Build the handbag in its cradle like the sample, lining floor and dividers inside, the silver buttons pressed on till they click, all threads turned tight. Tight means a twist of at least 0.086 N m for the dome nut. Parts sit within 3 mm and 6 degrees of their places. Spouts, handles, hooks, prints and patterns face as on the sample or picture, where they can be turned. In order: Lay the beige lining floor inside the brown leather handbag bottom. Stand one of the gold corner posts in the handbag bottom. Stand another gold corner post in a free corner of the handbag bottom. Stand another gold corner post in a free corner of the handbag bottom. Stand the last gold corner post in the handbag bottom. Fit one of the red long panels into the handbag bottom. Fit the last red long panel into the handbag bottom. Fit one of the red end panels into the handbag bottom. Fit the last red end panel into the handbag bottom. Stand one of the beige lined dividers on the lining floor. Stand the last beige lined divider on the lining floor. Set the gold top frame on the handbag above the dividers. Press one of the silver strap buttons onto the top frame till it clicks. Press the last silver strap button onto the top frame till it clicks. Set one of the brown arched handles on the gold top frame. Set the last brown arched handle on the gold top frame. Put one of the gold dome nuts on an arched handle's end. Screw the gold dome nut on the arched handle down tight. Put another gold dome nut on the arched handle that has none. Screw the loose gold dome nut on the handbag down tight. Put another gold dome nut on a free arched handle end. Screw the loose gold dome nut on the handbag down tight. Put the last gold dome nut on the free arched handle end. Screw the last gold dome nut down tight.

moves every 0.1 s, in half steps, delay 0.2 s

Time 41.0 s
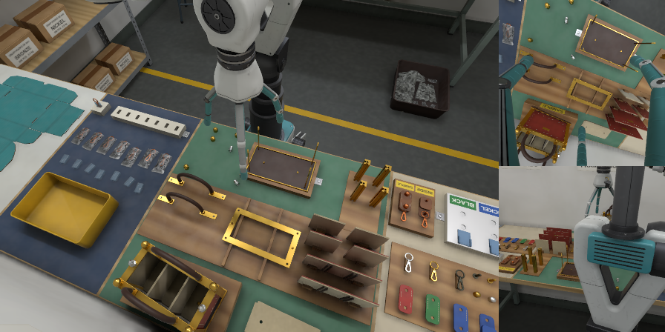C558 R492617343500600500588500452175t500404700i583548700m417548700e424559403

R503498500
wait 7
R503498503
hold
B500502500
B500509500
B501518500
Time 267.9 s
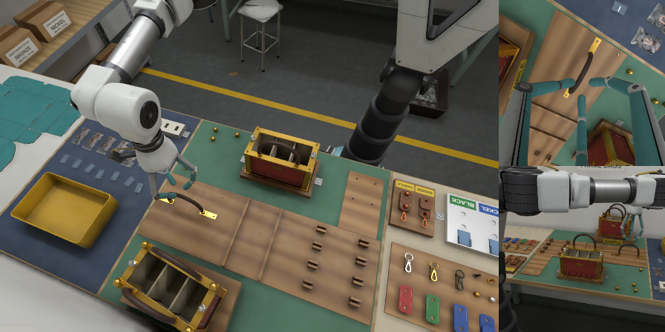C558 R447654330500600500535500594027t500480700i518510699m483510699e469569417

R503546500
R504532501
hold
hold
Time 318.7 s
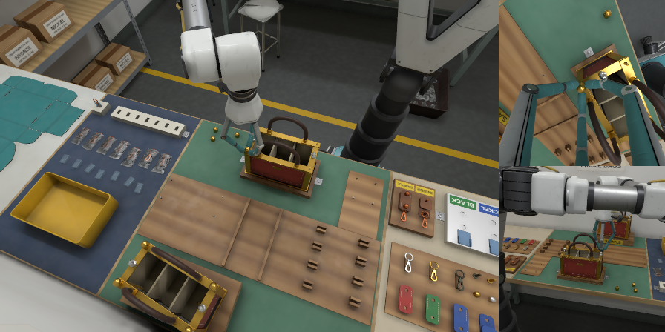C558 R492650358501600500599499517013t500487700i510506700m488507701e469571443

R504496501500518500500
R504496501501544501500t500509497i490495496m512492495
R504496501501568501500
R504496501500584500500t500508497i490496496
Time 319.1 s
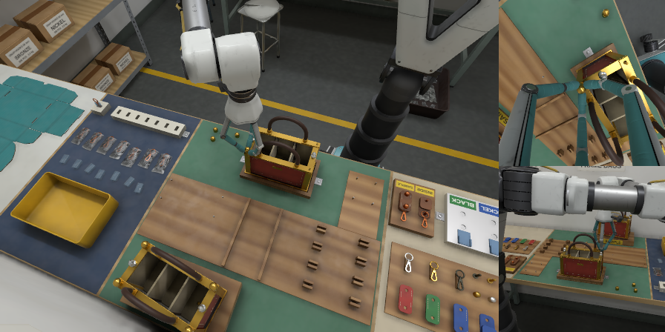C558 R492650358501600500599499512010t500489699i509504699m489507699e469571444

R503496500499590501500
R501496501499592501500
R501496501500592500500
R501496501500592500500e500494506
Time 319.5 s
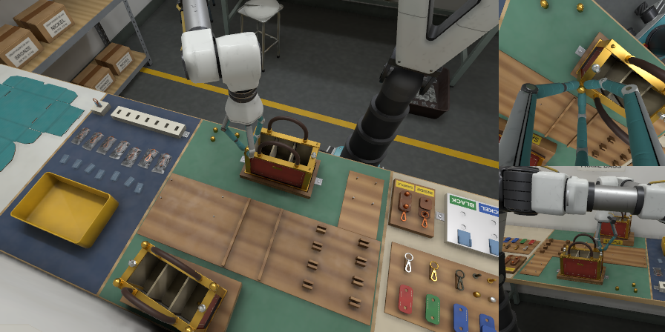C558 R492650358500600500593500462011t500489699i510505699m489507699e469571444

R501496501500576500500
R501496501500550500500i488496496m511490495
Rt500509497i486495495m512488494
Rt500510497i484494494m514487493
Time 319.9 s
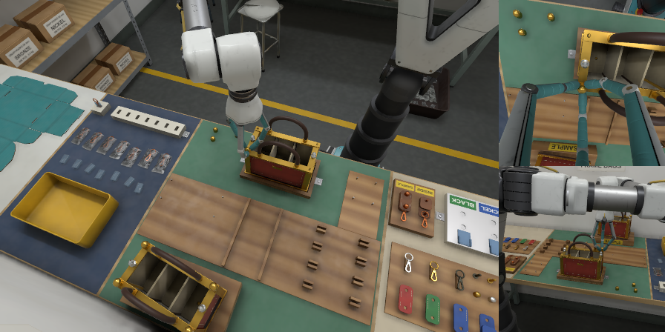C558 R492650358500600500568499427011t500489698i510505699m490508699e469571444

Rt500511496i482493493m516486492
hold
R503496500501496501500t500508497i486495495m512490494
R503496500501472501500t500503499i495498498m504496498
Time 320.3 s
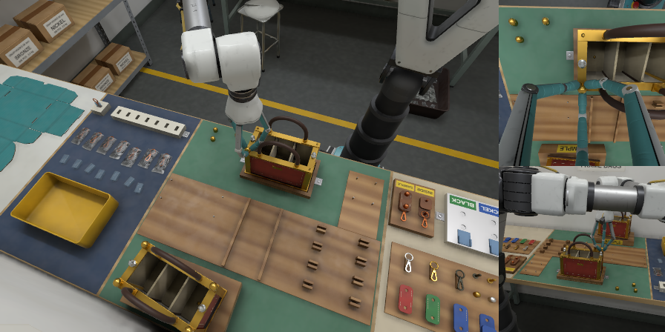C558 R492650358501600500565499424010t500490698i510505699m490507699e469571444

R503494500500442500500t500499500i501500500m499500500
R501496501500420500500t500499500i501501500m499501500
R503496503500408500500t500498500i502500500m499501500
R504498501499406501500t500498500i502501500m499501500
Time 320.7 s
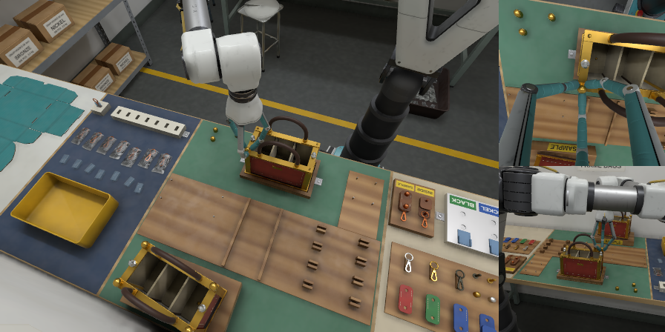C558 R492650358501600500581500442014t500488699i511507699m487508700e469571443

R504498501499406501500t500496500i504502500m497502500
R504498501500406500500t500496500
R503496500500410500500t500496501i503502500m498501500
R503496500500434500500m499500500
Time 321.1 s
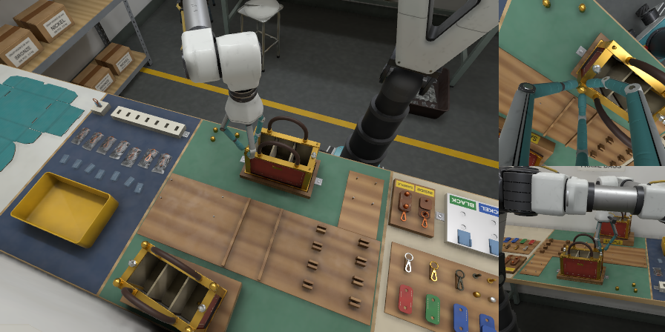C558 R492650358500600500599500483020t500485699i514508699m485510700e469571444

R503496500500462500500
hold
hold
R503498500
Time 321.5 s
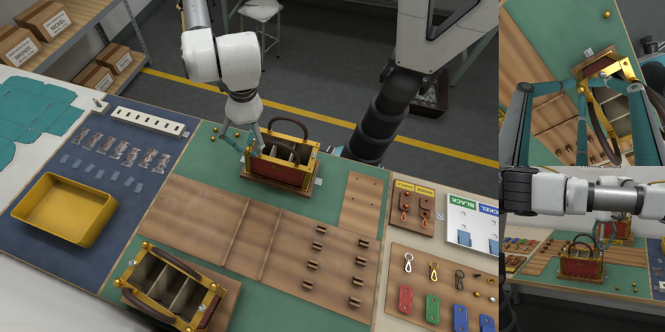C558 R492650358500600500598500518025t500482700i517509699m484510700e469571443

hold
Rt500505500i496498500m505497500
hold
R503498500500502500500t500505500i496498500m505497500
Rt500505500i496498500m505497500
R504498501500504500500t500501500i496498500m501499499
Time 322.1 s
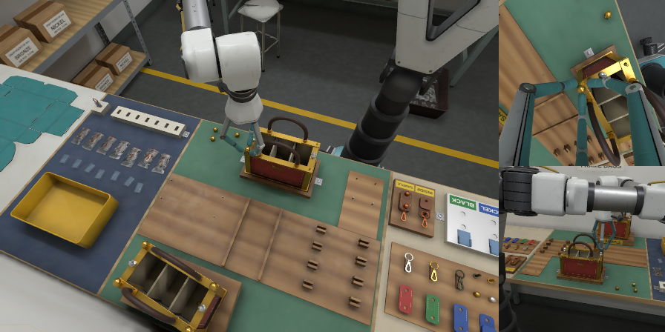C558 R492650358500600500598500519017t500486700i513507699m487508700e469571443

Ri496498500
R504498501500504500500t500505498i497498498m507496497
Rt500511496i492495496m513492495
R503498500500518500500t500512496i490494496m515491495
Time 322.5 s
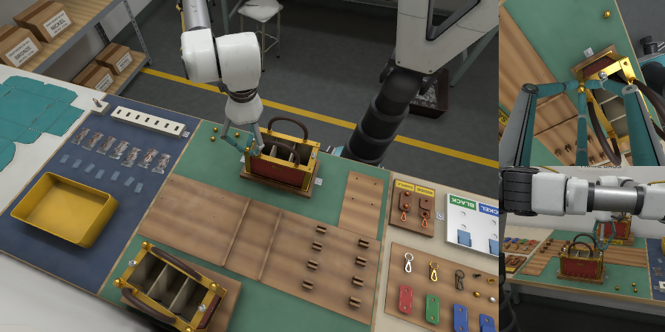C558 R492650358501600500599499517014t500487700i510506700m488507700e469571443

R503496503499544501500e502490504
R503496503499570501500i490495496
R503496503500584500500
R504496501500590500500i489497496m512489495
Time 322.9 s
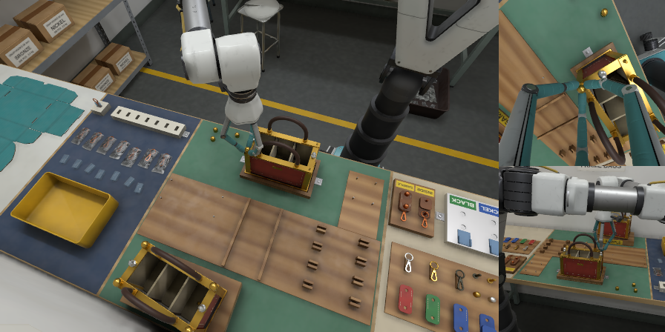C558 R492650358501600500600499509010t500489699i510504699m490507700e469571443

R503496503500590500500
R504496501500592500500i488498496m511487495
R501496501500592500500
R503496500500578500500
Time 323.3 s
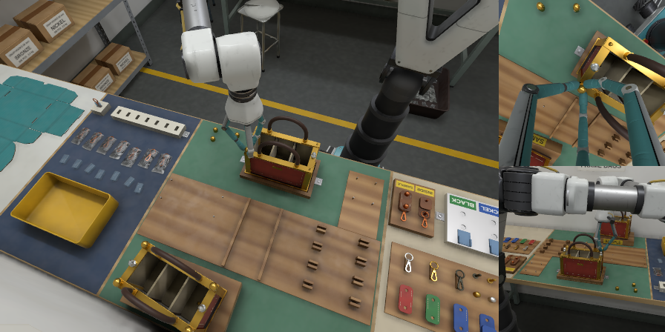C558 R492650358500600500590500457010t500489699i510504699m491509700e469571444

R501496501500550500500i487498496m511486494
hold
Ri487499495m510485494
Ri485498495m511484494
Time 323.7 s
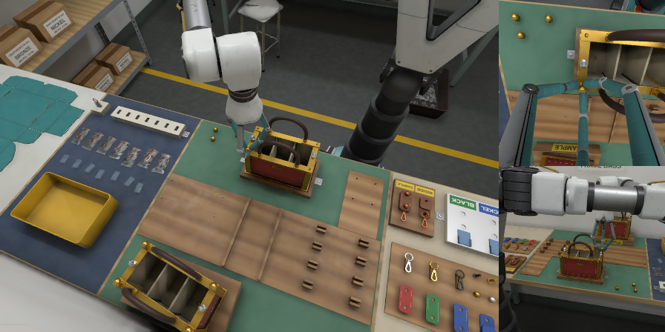C558 R492650358500600500568499426010t500490699i510504699m490509700e469571444

Rt500511496i484497494m513483493
R503496500501496501500t500509497i487497496m511488495
R501496501501472501500t500503499i496499499m504496499
R501496501500442500500t500499500i501500500m500501500
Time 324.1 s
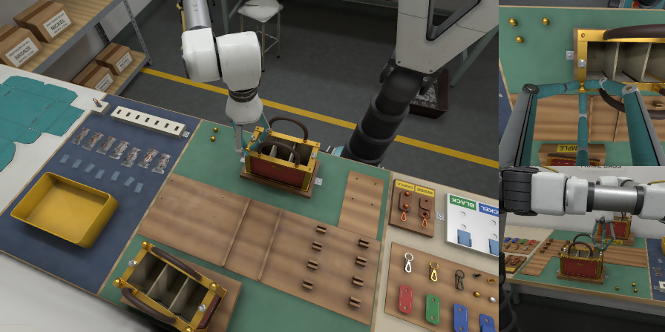C558 R493650358500600499565499424010t500490699i510505699m490508700e469571444

R501496501500420500500t500499500i501500500m499501500
R503496500500410500500t500498500i502500500
R503498500500406500500t500498500i502500500m499501500
R504498498500406500500t500494500i505503500m496502499e500494500
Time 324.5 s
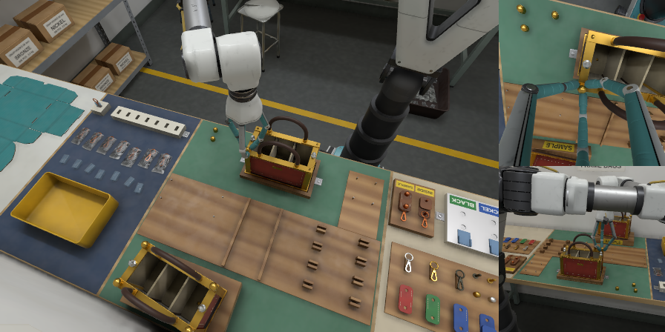C558 R492650358500600500585500447014t500488699i512506699m488510701e469571444

R504498501500404500500i504503500m496501499
R504498501499410501500m497500499
R504498501499434501500t500499500m499499500
Ri500501500
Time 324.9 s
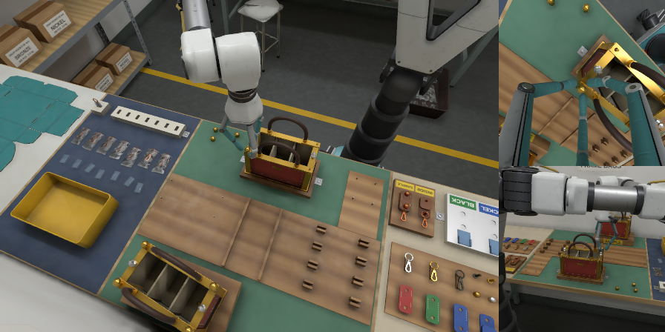C558 R492650358501600500599499489024t500483699i516508699m485511700e469571443

R501496501500486500500m500499500
hold
hold
hold
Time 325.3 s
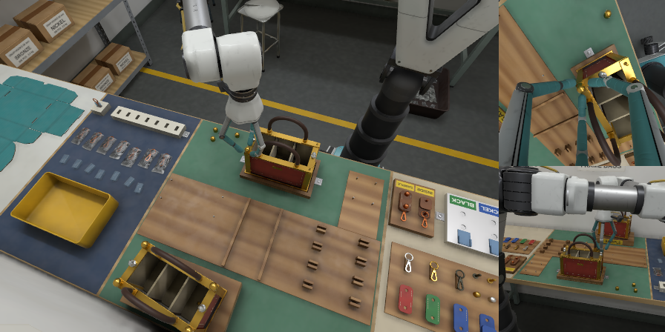C558 R492650358500600500598500518025t500482699i516509699m483510700e469571444

Rt500504500i496498500m505497500
R504498501500502500500
Rt500504500i496498500m505497500
R504498501500504500500t500504500i496498500m501500500
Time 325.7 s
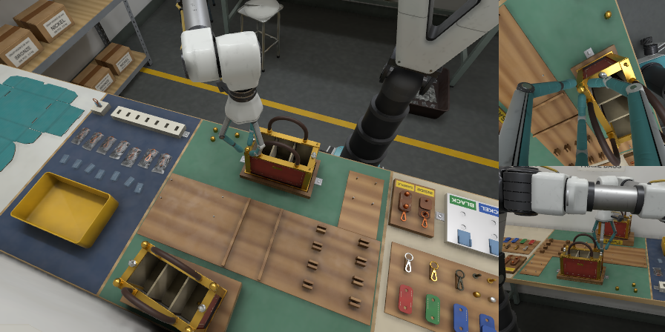C558 R492650358500600500598500518020t500484699i514508699m486508700e469571444

Rt500504500i496497500
Rt500499500i496497500
R503498500500502500500t500504498i495497498m508495497
R503498500500508500500t500509496i490495495m514491494
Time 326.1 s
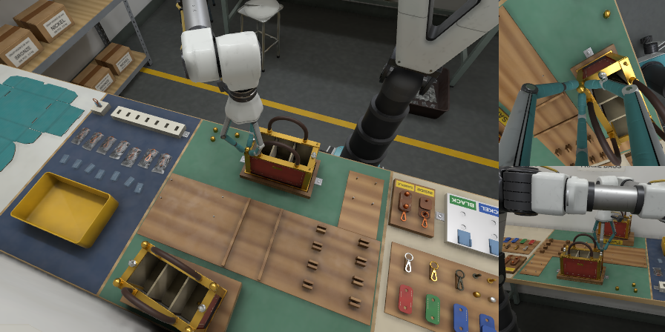C558 R492650358501600500599499517014t500487700i510506700m487508700e469571444

R503498500500530500500t500512496i486492493m517490493
R503496500500558500500t500508497i490494495m513492495
R503496500500578500500t500508498
R503496500501588501500i489495496m511491496
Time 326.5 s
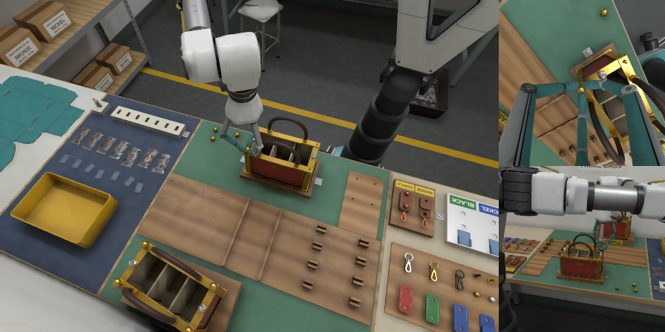C558 R492650358501600500600499509010t500489698i509504699m489507699e469571444

R503496503501590501500i488496496
R503496503500592500500i487498496m509489496
R501496501500592500500e500494508
R503496500500588500500i487501496m508485495
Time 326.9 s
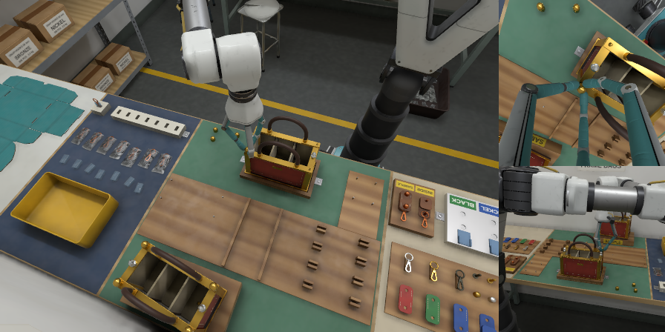C558 R493650358500600500590500457010t500489699i510502698m491510699e469572443

R501496499500564500500t500509497i486501496m509483494
Rt500510496i484500495m509480493
R500496500499514501500t500511496i483500494m510478492
Ri483501494
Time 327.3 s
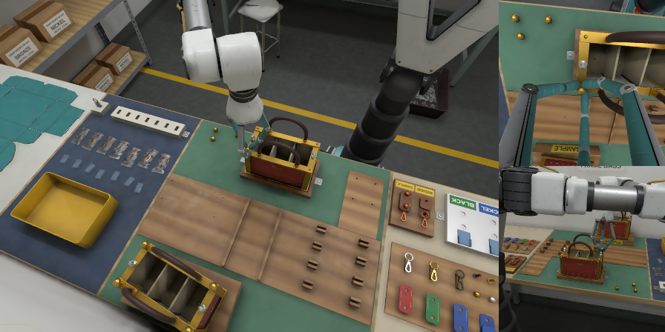C558 R493650358501600500567499426009t500490699i508501698m492511699e469571444

Ri483502494m510477492
Ri483503495
R501498501500500500500
hold
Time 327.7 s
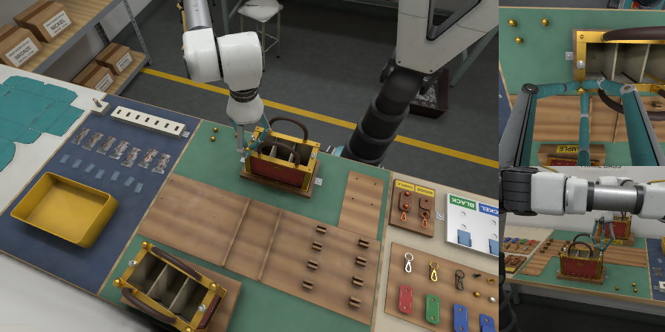C558 R493650358501600500565499424008t500490698i508502698m492511699e469571444

hold
hold
R499496501501470501500t500507498i491499497m508489496
R497494500500442503500t500501500i499500500m501498500
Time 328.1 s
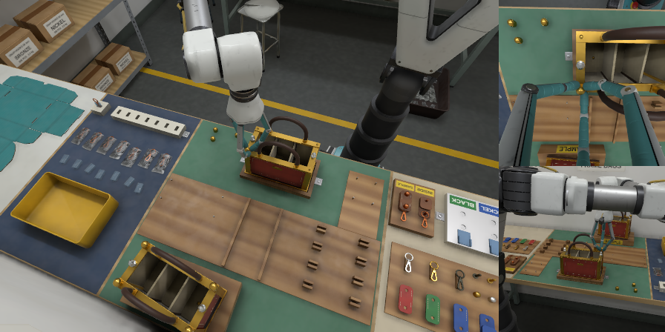C558 R493651358501600500565499424008t500489698i506505698m492510699e469571444

R497494500500416503500t500499500i501500500m499500500
R499496499499408501500t500499500i501500500m499500500
R500496500500404500500t500498499i501500499m499500499
R503498500500404500500t500498499i501500499m498500499
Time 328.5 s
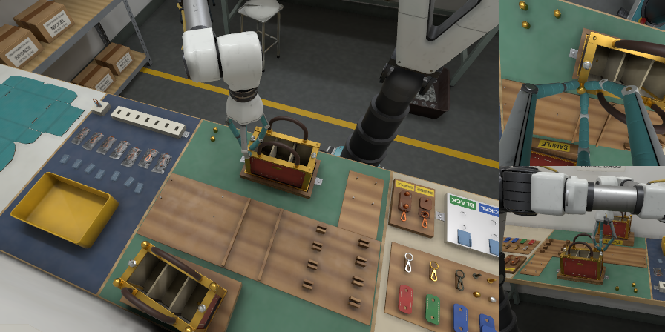C558 R493650358500600500584500446013t500488699i509507699m490512700e469571444

R503498500500404500500t500495500i505502499m496501499
R504498501500410500500i507502500m495499500
R503496500500434500500t500497501i505502501
Rm498498501
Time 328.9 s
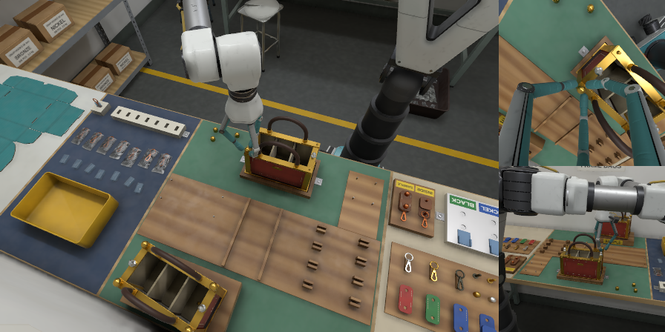C558 R492650358500600500600500502022t500483699i514509698m485512699e469571444

Rt500499501
R504498501m500499500
hold
hold
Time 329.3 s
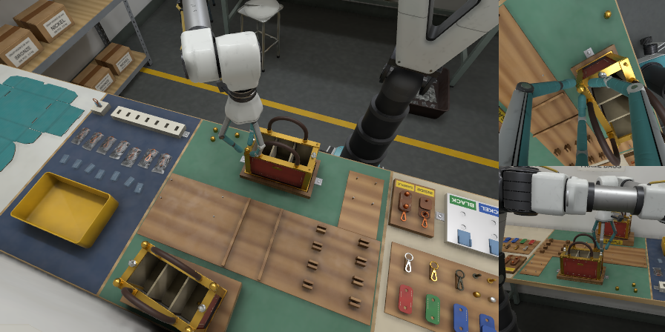C558 R492650358501600500598499518025t500481700i516510699m483510700e469571443

hold
R503498500t500503500i498499500m502498500
R501498499t500506500i496498500m504497500
R501498499500502500500t500506500i496498500m504498500
Rt500506500i496498500m505498500
R503496500500504500500t500501500i496498501m501500500
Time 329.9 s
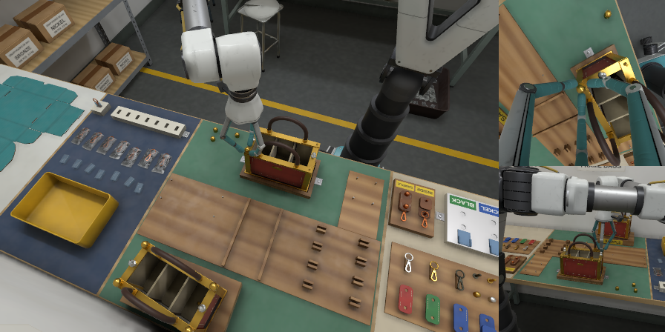C558 R492650358501600500598499518017t500486700i513508699m487507700e469571443

Ri496498500
R504498501500504500500t500504499i499499499m503498499
R504498501500508500500t500509497i494496497m509494497
R504498501500530500500t500511496i492495496m511493495e500492506
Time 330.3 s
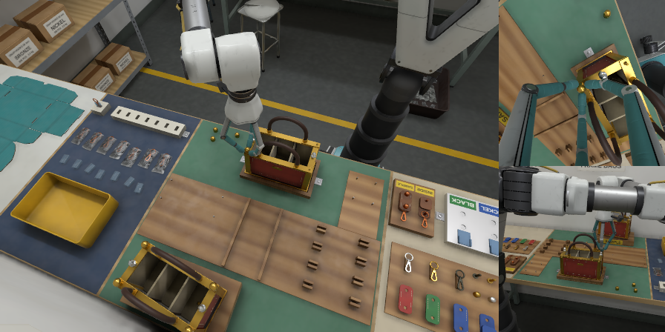C558 R492650358501600500599499517014t500487700i510506700m487508700e469571443

R504496501500556500500t500511496i490494496m512492495
R504496501500578500500t500512496i488494495m514492495
R504496501500588500500t500511497i489495496m512492496
R504496501501592501500i488497496m511490495
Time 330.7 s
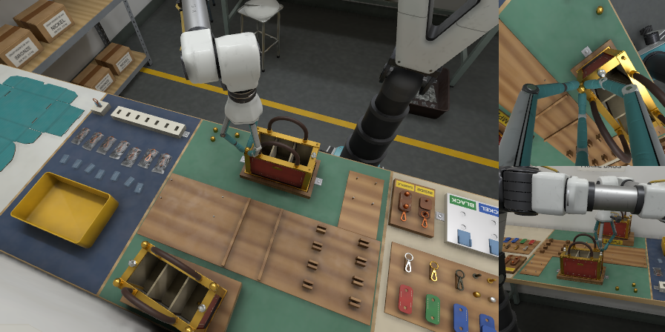C558 R492650358501600500600499493011t500489699i510504699m490508699e469571443

R504496501501592501500
R504496501501592501500i486499496m509487495
R503496500500588500500
R503496500500564500500t500511496i485501495m508484495
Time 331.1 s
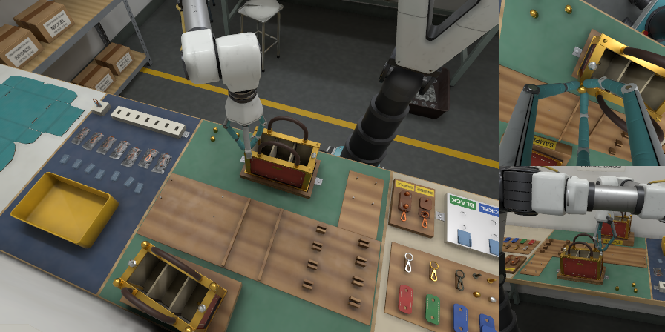C558 R492650358500600500587500451010t500490700i511502699m492510699e469571443

hold
Rt500512495i484503495m509480493
R500496500499504501500t500513495i483503495m510478493
Rt500514495i482503495m510477492
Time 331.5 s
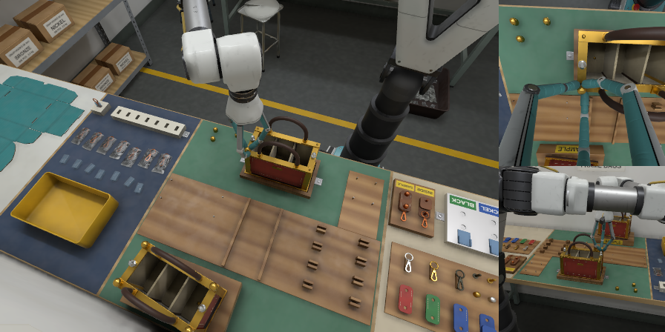C558 R493650358501600500566500425009t500490699i509501698m492511699e469572443

Ri482504495
hold
R499494499500484500500t500507498i492501498m507490497
R499494499500456500500t500499500i501498500m501500500
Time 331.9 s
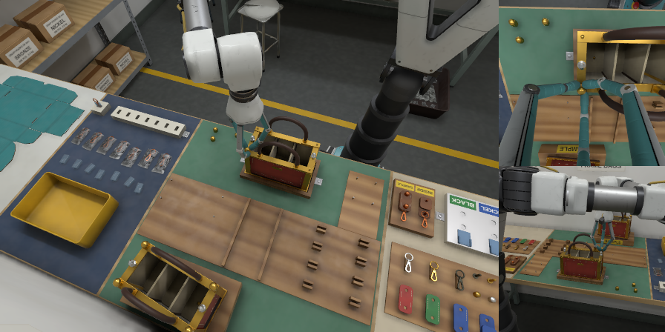C558 R493650358500600500565500424009t500490699i508503698m491511699e469572443

R499496499500430500500i501498500m499500500
R501496499499414501500t500499500i501499500m498500500e500492503
R503496500499406501500t500499500i501500499m498500500
R503496500500404500500t500498500i501501499m498501500
